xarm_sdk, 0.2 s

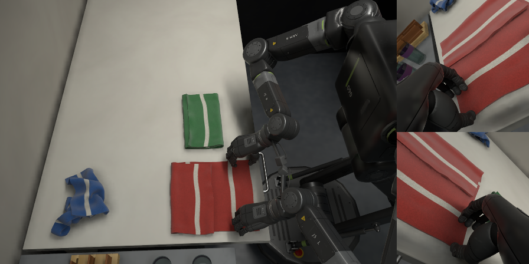R 355 12 824, 3 0 -100, 100 -1 3, 38, tips 15 20 124, 21 73 125, 4 73 125, -13 74 121, -28 76 109. L 355 215 824, 2 0 -100, -100 1 -2, 38, tips 15 -20 124, 21 -73 125, 4 -73 125, -12 -73 121, -27 -76 109. Base. Camera 483 540 1833, 2 -55 -84, -100 3 -4
right.set_servo_cartesian([355.5, 12.4, 823.9, 178.5, 0.2, 89.4])
right.set_gripper_position(335)
right.move_thumb(15.0, 20.2, 124.3)
right.move_index(21.0, 72.9, 125.1)
right.move_middle(3.9, 73.1, 125.4)
right.move_ring(-12.9, 73.7, 121.5)
right.move_little(-28.1, 75.6, 109.2)
left.set_servo_cartesian([355.1, 215.5, 823.8, -179.0, -0.1, -90.6])
left.set_gripper_position(335)
left.move_thumb(15.2, -20.1, 124.2)
left.move_index(21.0, -72.9, 125.1)
left.move_middle(3.9, -73.1, 125.4)
left.move_ring(-12.2, -73.3, 121.4)
left.move_little(-27.4, -75.6, 109.4)
base.move(0.0, 0.0, 0.0)

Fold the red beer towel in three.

right.set_servo_cartesian([356.1, 12.4, 822.7, 178.5, 0.2, 89.4])
right.set_gripper_position(338)
right.move_thumb(14.8, 20.0, 124.2)
right.move_index(21.1, 73.1, 125.2)
right.move_middle(3.8, 73.0, 125.4)
right.move_ring(-12.9, 73.7, 121.4)
right.move_little(-28.0, 75.6, 109.1)
left.set_servo_cartesian([354.8, 215.0, 822.3, -179.0, -0.1, -90.6])
left.move_thumb(15.1, -20.1, 124.3)
left.move_index(21.0, -73.1, 125.1)
left.move_middle(4.4, -73.1, 125.3)
left.move_ring(-13.0, -73.4, 122.1)
left.move_little(-27.9, -75.1, 109.0)
